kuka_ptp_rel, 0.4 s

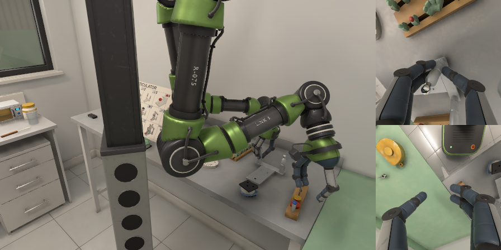R joints 0 -16 129 -42 -105 -108, 351 -290 222, 0 0 -100, -8 100 0, 45, tips 0 -31 145, 12 30 147, -12 30 147. L joints -11 1 85 -7 -62 -163, 469 146 51, -26 -2 -97, 96 6 -26, 10, tips 0 15 144, 12 -13 146, -12 -13 147. Torso joints 826. Base. Camera -89 -716 639, 22 88 -41, 97 -24 0

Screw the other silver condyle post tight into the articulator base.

R: GRIP(44.3)
L: PTP_REL {A1 -0.15, A2 0.04, A3 -0.04, A4 -4.08, A5 -1.51, A6 10.27}
L: GRIP(14.2)
L: SET_thumb({thumb_x 0.0, thumb_y 11.3, thumb_z 3.5})
L: SET_index({index_x 0.0, index_y -8.8, index_z 2.7})
L: SET_middle({middle_x 0.0, middle_y -8.4, middle_z 2.3})
